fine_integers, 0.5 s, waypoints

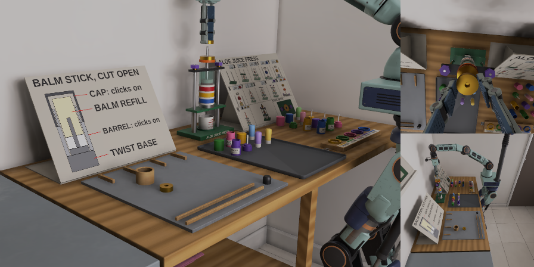R 655 203 354, 0 0 -100, 34 -94 0, 43. Base. Camera -432 1429 441, 65 -71 -26, -74 -68 1
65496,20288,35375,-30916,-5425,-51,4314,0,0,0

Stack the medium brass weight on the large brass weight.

65516,20310,32290,-30917,-5421,-45,3503,-20,14,0
